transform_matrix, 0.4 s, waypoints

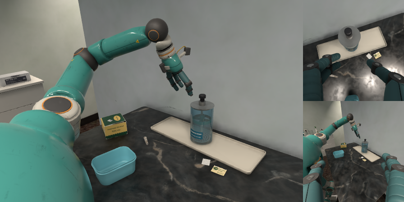R 429 -216 360, 1 98 -21, 100 0 2, 126, tips 0 -75 146, 12 74 147, -12 74 147. L 502 396 268, 42 10 -90, 15 -99 -4, 60, tips 0 39 145, 12 -38 146, -12 -38 147. Base. Camera 217 -264 508, 22 90 -37, 96 -26 -6
right matrix: -0.020 1.000 0.006 0.429 0.215 -0.001 0.977 -0.216 0.976 0.021 -0.215 0.360; gripper: 0.126; thumb: 0.000 -0.075 0.146; index: 0.012 0.074 0.147; middle: -0.012 0.074 0.147
left matrix: 0.894 0.147 0.423 0.502 0.115 -0.988 0.101 0.396 0.433 -0.041 -0.900 0.268; gripper: 0.060; thumb: 0.000 0.039 0.145; index: 0.012 -0.038 0.146; middle: -0.012 -0.038 0.147
base: 0.000 0.000 0.000

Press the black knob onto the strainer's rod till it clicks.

right matrix: -0.020 1.000 0.006 0.430 0.215 -0.001 0.977 -0.216 0.976 0.021 -0.215 0.360
left matrix: 0.893 0.139 0.428 0.488 0.107 -0.989 0.098 0.391 0.437 -0.041 -0.899 0.270; index: 0.012 -0.039 0.146; middle: -0.012 -0.038 0.146
